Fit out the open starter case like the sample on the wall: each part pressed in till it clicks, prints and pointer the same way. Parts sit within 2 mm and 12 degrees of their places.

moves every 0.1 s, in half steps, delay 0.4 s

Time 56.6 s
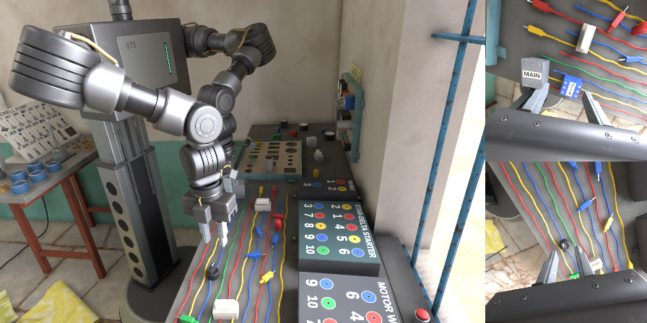C525 R477615383500600500593500463032e431510363 L482621451503600503492504400064e512518488

hold
hold
L501508502
L498516501
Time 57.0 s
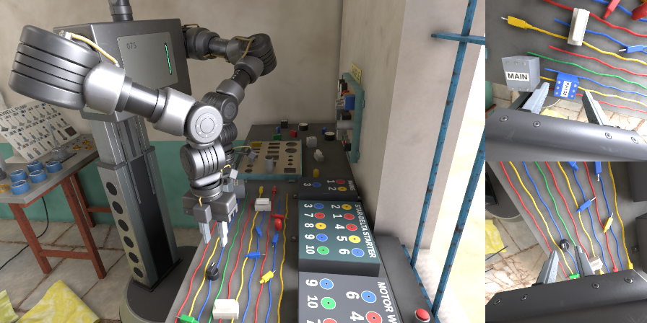C525 R477614383500600500593500463032e431510363 L481626449500600500488500401064e512524489

L498526501
L498530501e497534505
L498530501e498538507
L500522500500500500468e497532505
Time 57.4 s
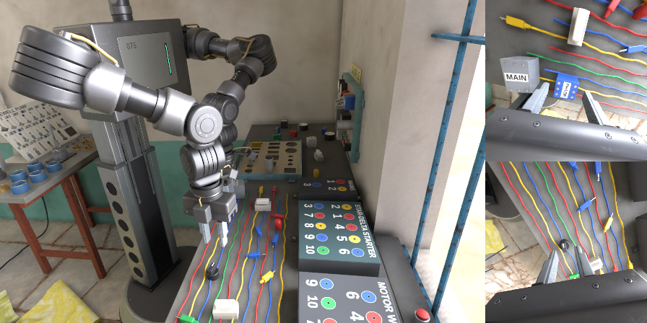C525 R477615383500600500593500463032e431510363 L481627449500600500488500401064e512524490

L500512500e499518504
L500504500
hold
hold
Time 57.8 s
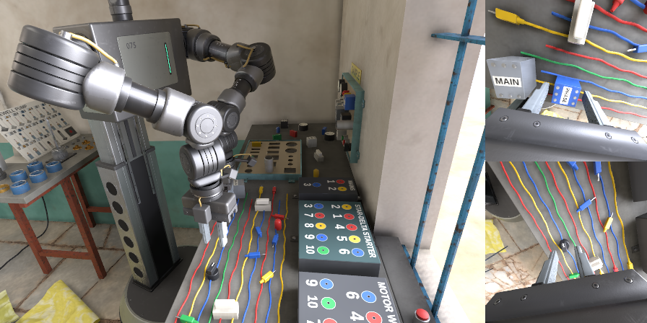C525 R477615383500600500593500463032e431510363 L480633449500600500488500401064e512530490

hold
L500498500
L500488500
L503472503500498500500
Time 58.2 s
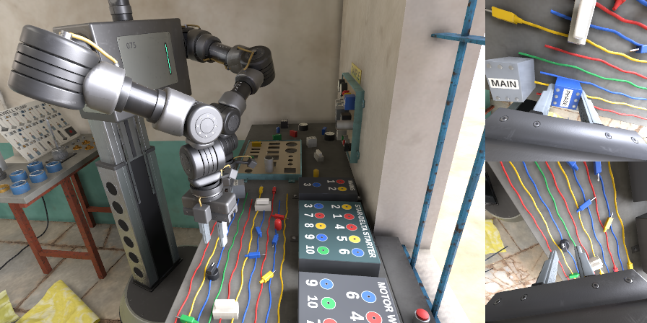C525 R477615383500600500593500463032e431510363 L480634449500600500488500401043e511533491

L515440514500488500500
L532414530500476500500
L558404554500456500500
L578410573500440500500e571438585
L590438584501432502500e571454598
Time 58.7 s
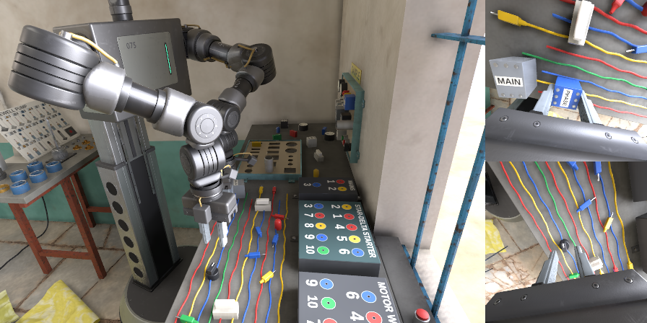C525 R477615383500600500593500463032e431510363 L481630450500600500489500401043e512531491

Re501502502 L595466587501430502500e562460603
L593490589502428501500e554470603
L592496583500428500500e544478604
L590502584500430500500
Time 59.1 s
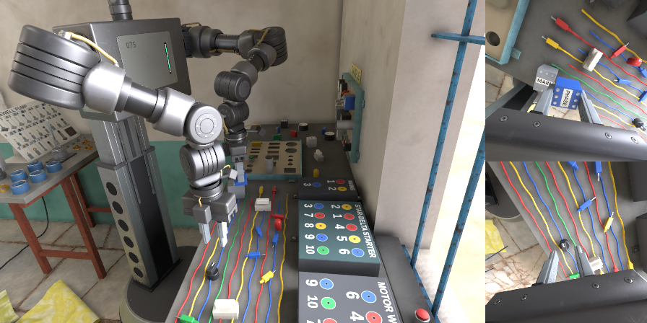C525 R477614383500600500593500463032e431510363 L493612461501600499521499402043e524519502

L592504585500430500500
L593524589502428499500
L592544583502430499500
L582566573502438499500
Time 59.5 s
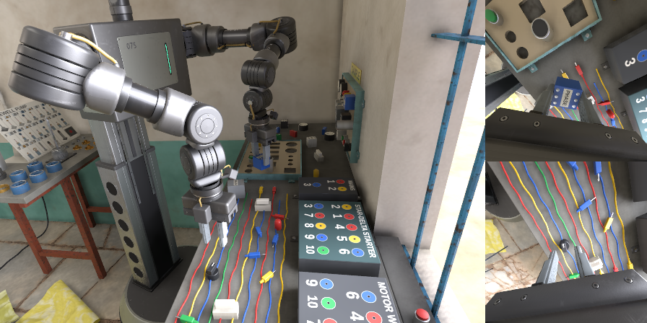C525 R477614383500600500593500463032e431510362 L514609480500600500570500428043e537513529

L566574562499450498500
L541562540499468498500
L518538520499486498500
L506518505
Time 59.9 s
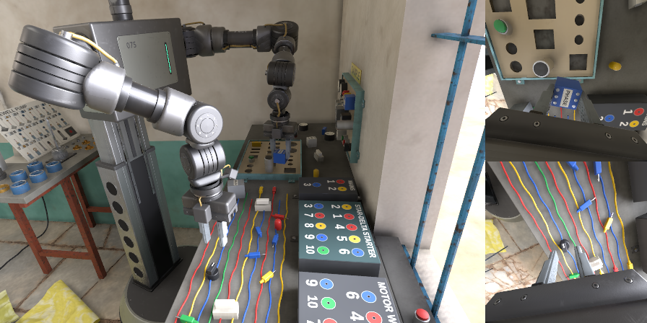C525 R477615383500600500593500463032e431510363 L530615495499600500593501464043e540517545

hold
L499502498500500500500
hold
hold
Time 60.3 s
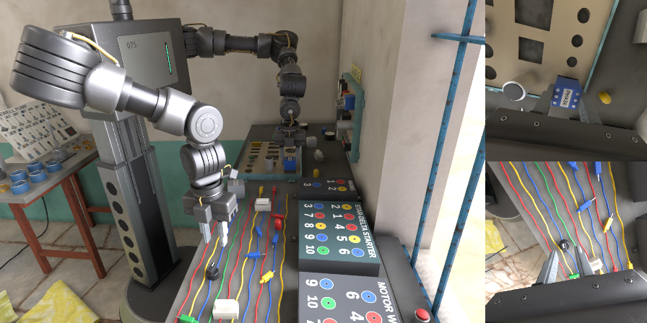C525 R477614383500600500593500463032e431510362 L538626502500600500598500483043e540525553

hold
hold
L498502499494500502500
L497504497490500501500
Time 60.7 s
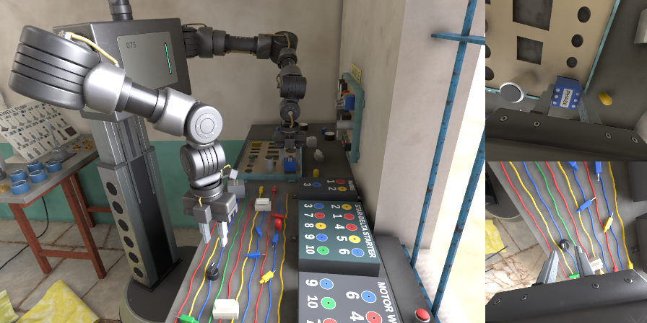C525 R477615383500600500593500463032e431510362 L538627502500600500598500483043e540526553

L499504498490502501500
L500502500
L500506500
L498514501
L500522500
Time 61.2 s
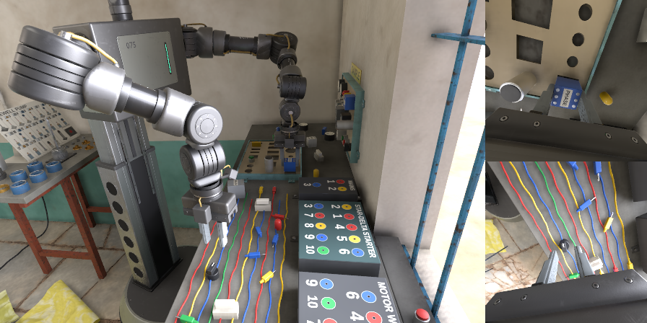C525 R477615383500600500593500463032e431510363 L537628501500600497598500483043e540526556

L500530500
L500534500
hold
L500524500
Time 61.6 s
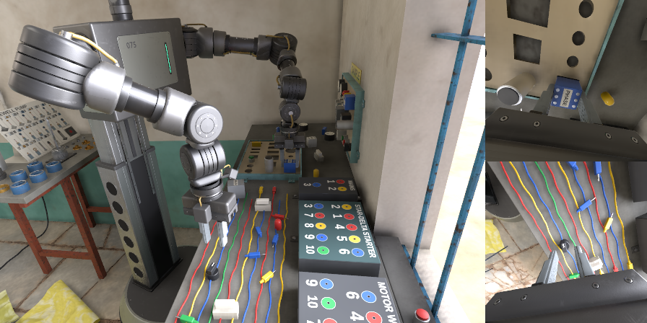C525 R477615383500600500593500463032e431510363 L537629501499600494598500482043e540528557

L500512500
L500508500
hold
hold
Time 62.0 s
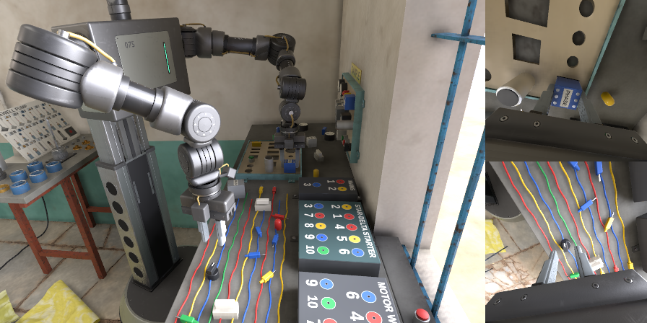C525 R476614384500600500593500464032e431510363 L537629501499600492598499482043e539528558

hold
hold
L500502500
L500498500
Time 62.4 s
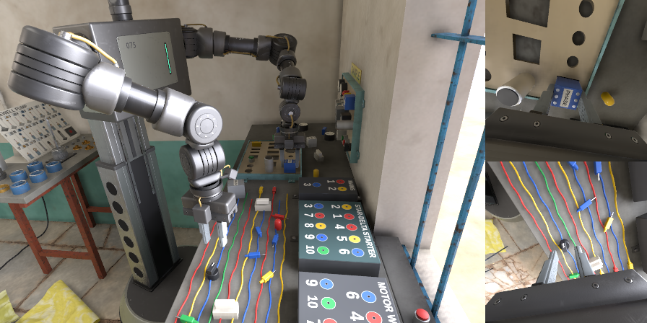C525 R476615383500600500593500463032e431510362 L537629501499600494598500482043e540528558

L500490500
L500486500
L498488501
hold
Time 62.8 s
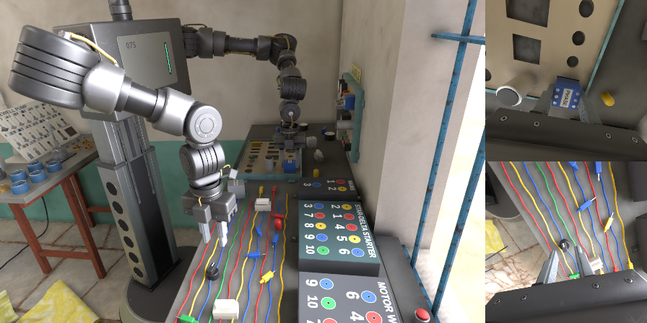C525 R477615383500600500593500463032e431510362 L537629501499600494598500482043e540528557

hold
hold
L500504500
L500506500
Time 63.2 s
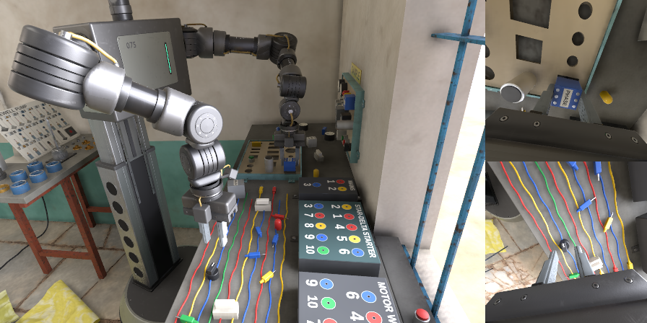C525 R477614383500600500593500463032e431510362 L537627501499600495598500482043e540527558

L498512501
L498518499
L498526501
L498534501
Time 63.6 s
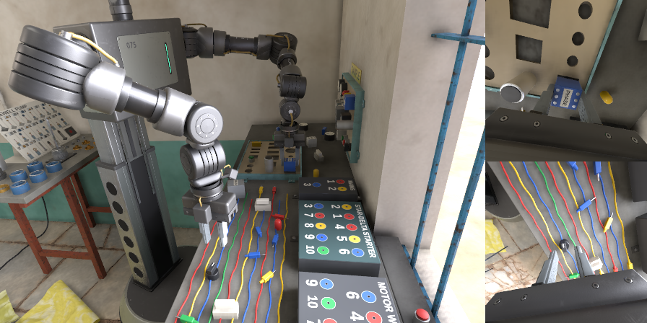C525 R477615383500600500593500463032e431510362 L537628501499600495598500482043e540527558

L498540501
L498542501
L498528501
L498510499
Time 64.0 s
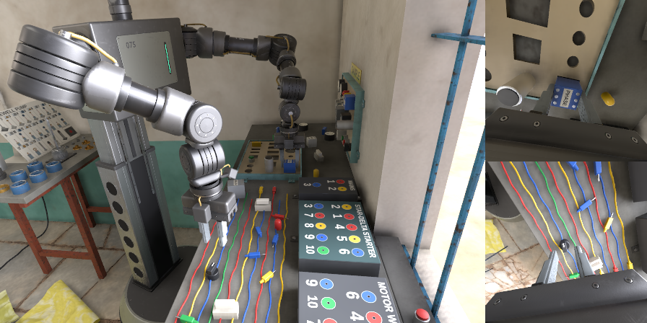C525 R476614383500600500593500464032e431510363 L537629501499600494598499482043e539528558

L498506499
hold
hold
hold
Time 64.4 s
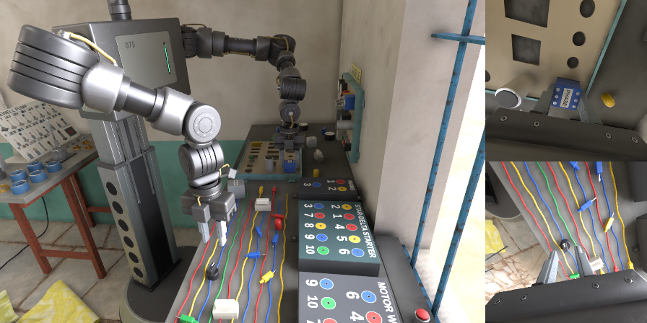C525 R476614384500600500593500464032e431510363 L537630502499600493598499482043e539529559

hold
L499500498
L498494499
L498488499
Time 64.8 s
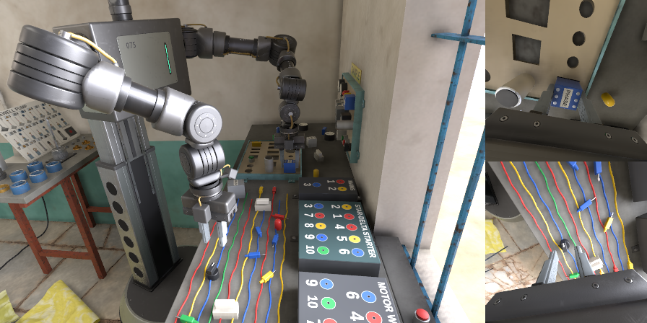C525 R476614383500600500593500463032e431510362 L537629501500600494598499482043e539529557

L498484501
hold
hold
hold
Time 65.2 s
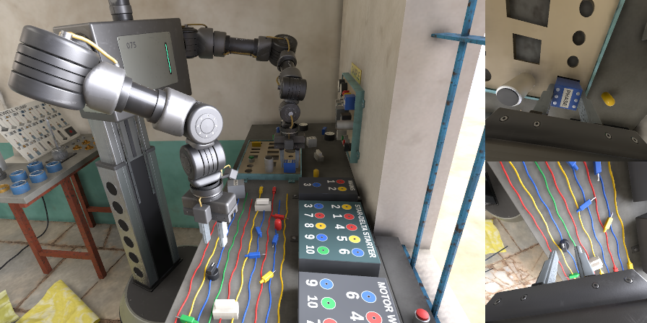C525 R477615383500600500593500463032e431510362 L537629501499600495598500482043e539529557

L502500499
hold
L501500502506500498500
L501500504516498497500e501492454
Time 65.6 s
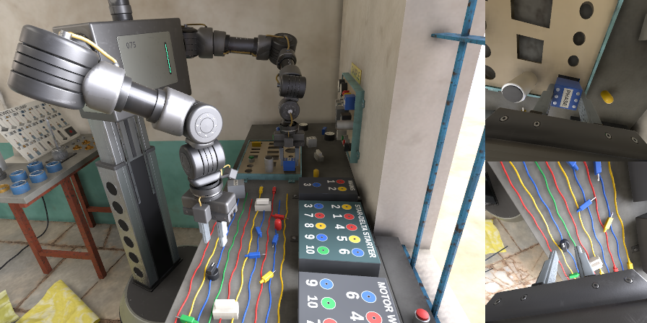C525 R477614383500600500593500463032e431510363 L537627501499600495598500482043e540527558

L501500502520498496500
L502500499514498498500
hold
L501502502502498499500
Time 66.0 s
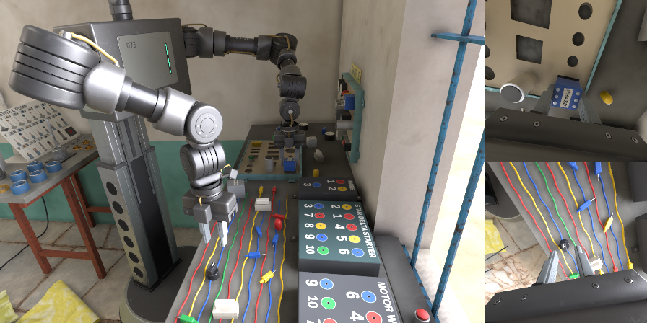C525 R477614383500600500593500463032e431510362 L537627502500600497598500482043e540527557

hold
L501500502500500500500
hold
hold
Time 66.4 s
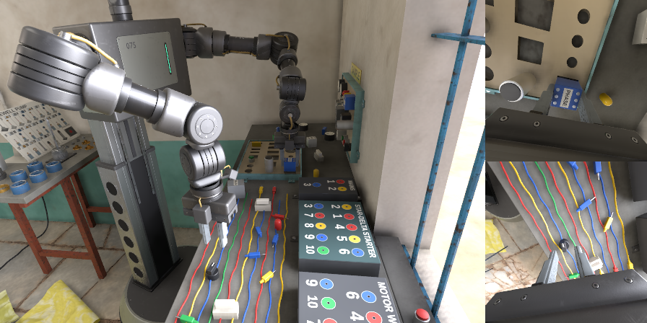C525 R477615383500600500593500463032e431510363 L537627502501600505599500483043e540526550

L499502498
L498506501502502499500
L498514501
L500518500
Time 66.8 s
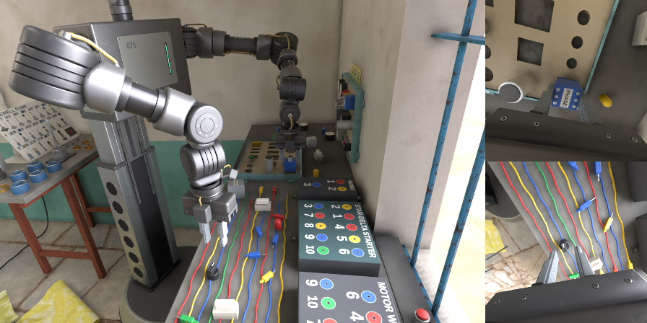C525 R477615383500600500593500463032e431510363 L538628502501600506599500483043e540526549

L500524500
L500528500
L501526502
hold
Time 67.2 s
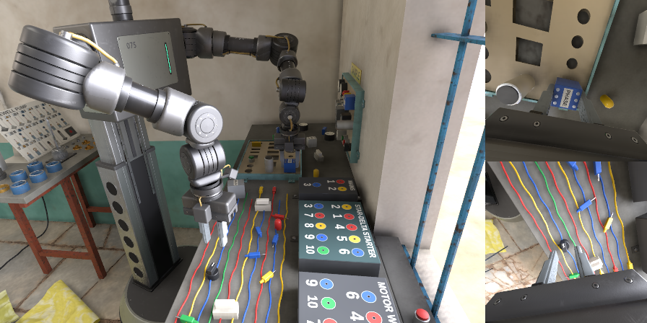C525 R477614383500600500593500463032e431510362 L537629502501600506598500482043e539527548

L501514502
L501502502
L501500502
hold
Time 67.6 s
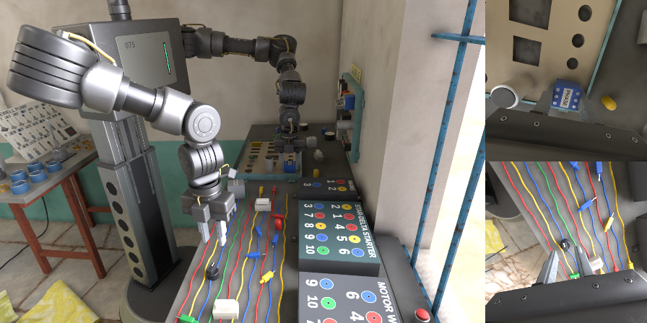C525 R476614383500600500593500463032e431510363 L537631502502600506598500482043e539529548

hold
hold
hold
L500500500500498500510
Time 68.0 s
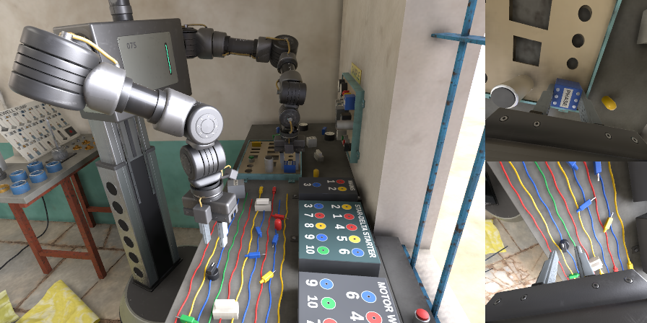C525 R477615383500600500593500463032e431510363 L537631502501600506598500482043e539529548

hold
hold
hold
L500490500
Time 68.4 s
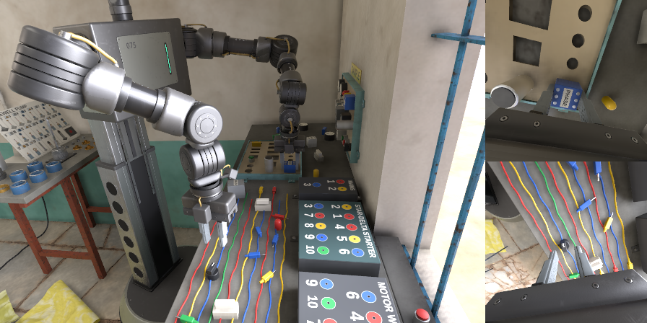C525 R477615383500600500593500463032e431510362 L537631502501600506598500482044e539529548

L500476500
L495458491
L484444474e503462482
L469452445498498501509e499468454
L452472410496496501500
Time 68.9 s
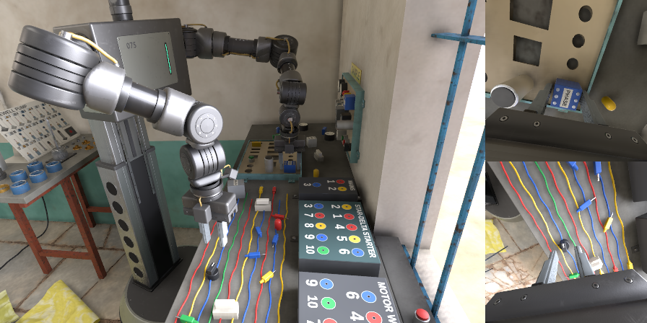C525 R477615383500600500593500463032e431510362 L537630502501600506599500483053e539529548

L440492389496496501500
L434500378496496501500
L432502378496494501500
L432500378496494501500e455508384
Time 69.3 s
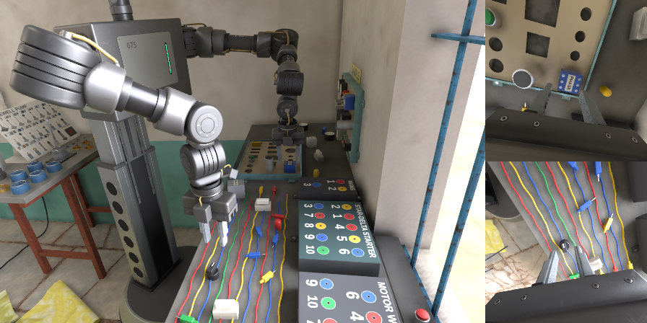C525 R477614383500600500593500463032e431510362 L535621497501600505599500484053e540523545

L436502383496494499500
L439510387496496499500
L448520409496496501500
L465528439
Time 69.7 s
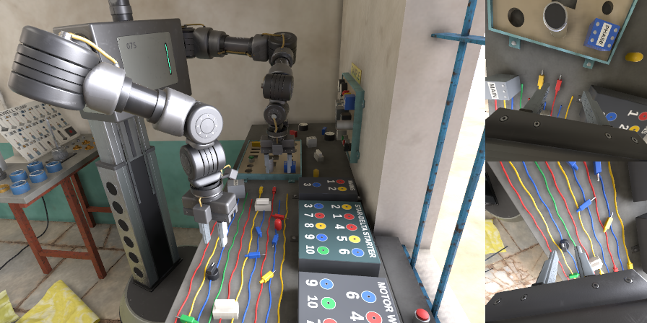C525 R477615383500600500593500463032e431510362 L520620470500600503599500488062e532526518

L485526471
L495516491
L500506500
L500502500
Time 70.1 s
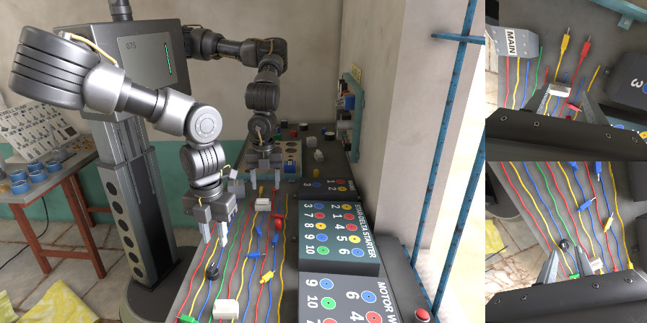C525 R477615383500600500593500463032e431510362 L510622451500600501600500490062e523528504

hold
hold
hold
L500506500
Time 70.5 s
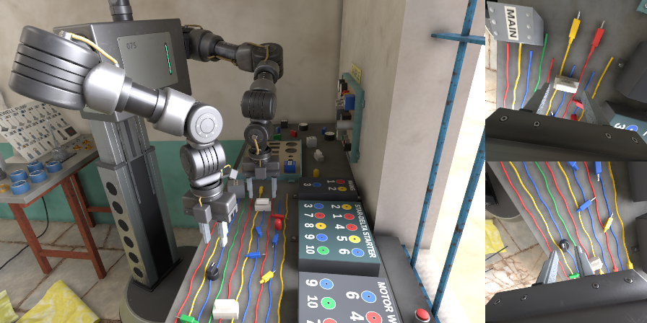C525 R477615383500600500593500463032e431510362 L508626447500600500600500491062e520531500

L500512500
L498522501
L498526501499502498500
L498526501
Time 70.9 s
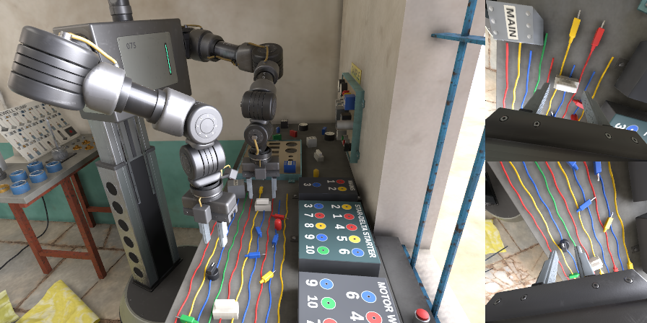C525 R477615383500600500593500463032e431510362 L508626447500600500600500491062e520531500

L500518500500500500468
L500510500
hold
hold
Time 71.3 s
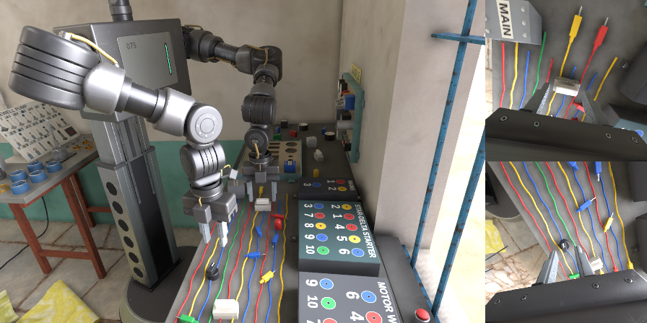C525 R477615383500600500593500463032e431510362 L507630447500600500600500490062e519535500

hold
hold
L500498500
L501486502
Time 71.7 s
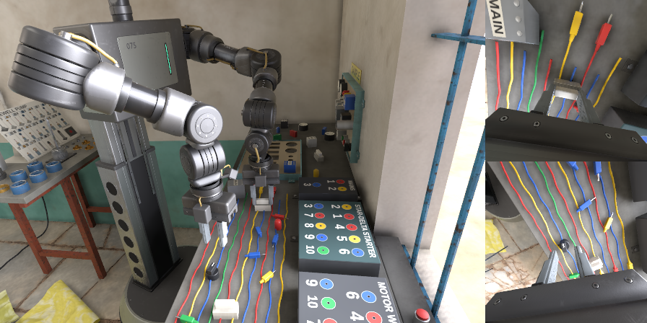C525 R477615383500600500593500463032e431510362 L508632447500600500600500491041e519535500

L502468506
L506434525
L509406552500502500500e547422545
L515400585e560402574
L520412615e563416598
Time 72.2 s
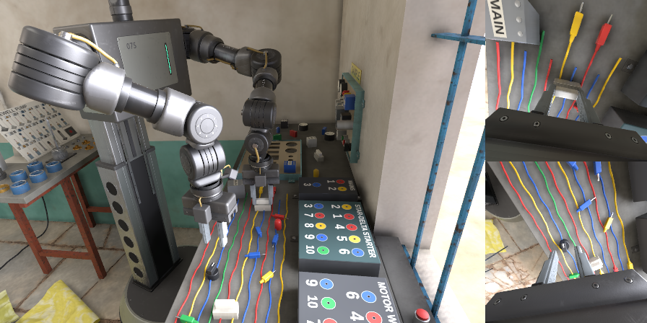C525 R477615383500600500593500463032e431510362 L508632447500600500600500491041e519535500

L522444631501502502500e559448614
L524474635
L524492635502504501500
L523498633
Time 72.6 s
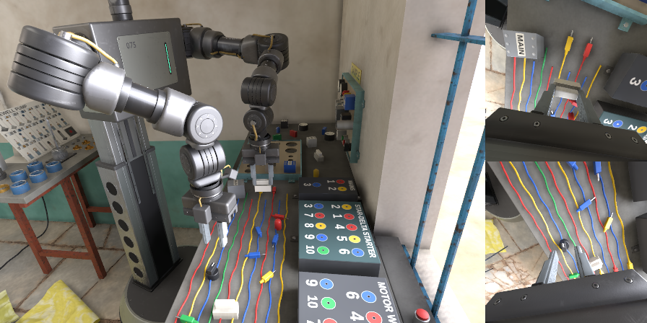C525 R477615383500600500593500463032e431510363 L509616456501600500599499490041e527522508

L521500634502502499500
L521500634500502500500
L523500633500502500500e505492636
L522500631500502500500
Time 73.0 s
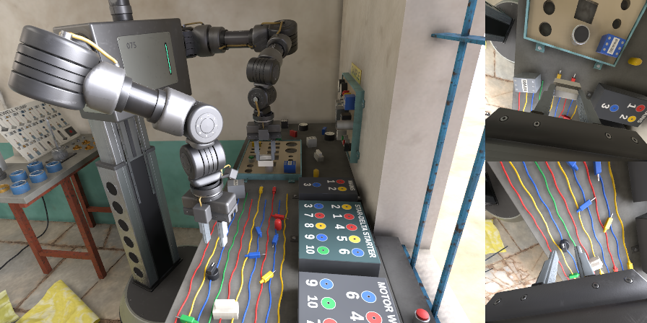C525 R477615383500600500593500463032e431510362 L514608482500600499599500488041e538515532

L523500633502504499500
L522502631
L522518631
L522540629500502500500
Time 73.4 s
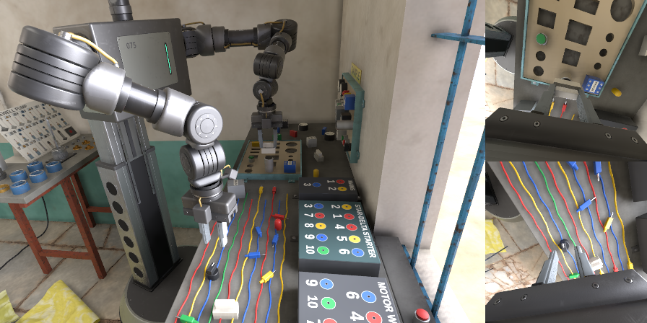C525 R477615383500600500593500463032e431510362 L518608509500600499599500486041e541514559

L521564625
L520576615500502500500
L514564581
L508540548
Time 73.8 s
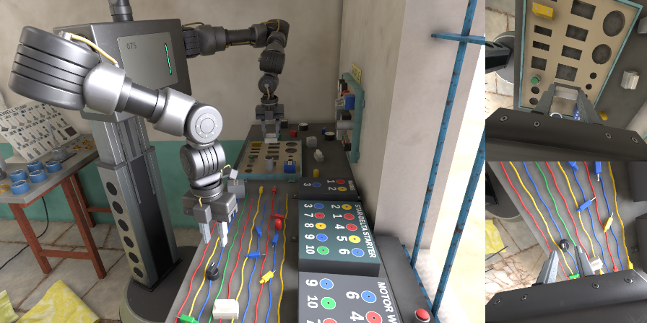C525 R477615383500600500593500463032e431510362 L523610535500600500599500485041e535515588

L503518518
L501508504
hold
hold
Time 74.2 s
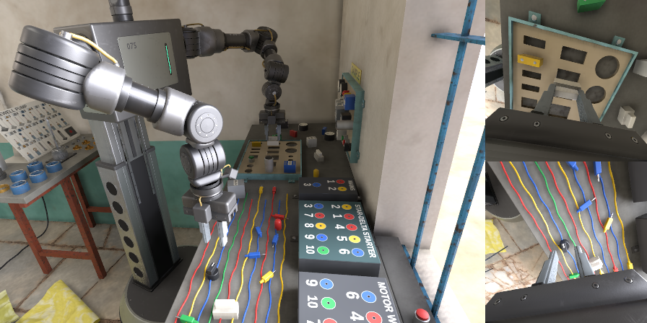C525 R477614383500600500593500463032e431510362 L527623558500600500599500483041e524522609

hold
L499502498
L499506496500502500500
L499512498
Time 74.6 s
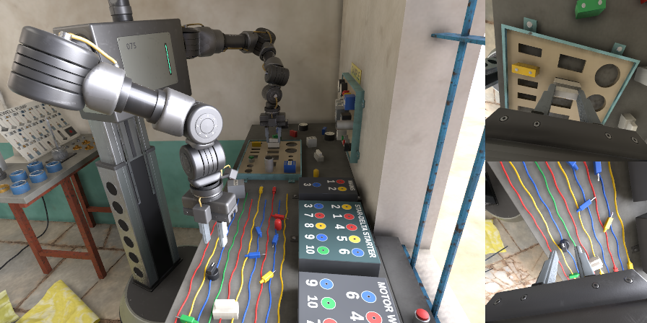C525 R477615383500600500593500463032e431510362 L527626560500600500599500483041e523523611

L500516500
L500524500
L500528500
L500528500
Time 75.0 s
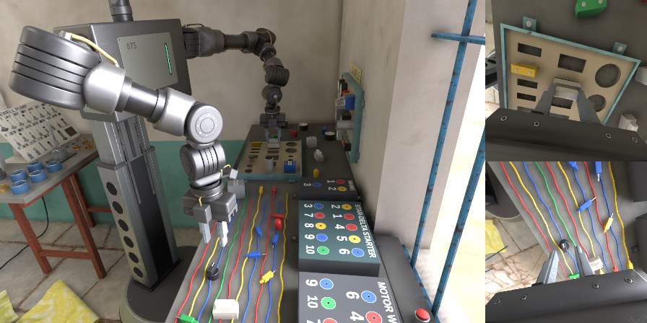C525 R477615383500600500593500463032e431510362 L527626559500600500599500483041e523523610

hold
L500510500
L500500500
L500496500
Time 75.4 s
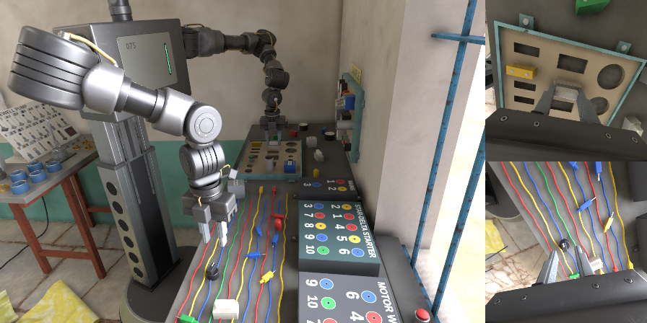C525 R476614383500600500593500463032e431510362 L527629559500600500598500482041e524525609

hold
hold
hold
hold
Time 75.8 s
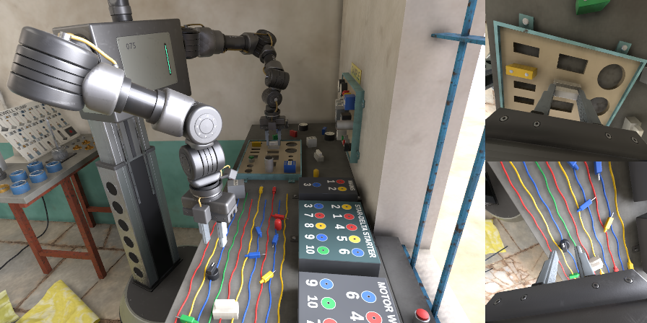C525 R477615383500600500593500463032e431510362 L527629559500600500598500482041e524525610

L500500500
hold
hold
hold
L500500500500500500510
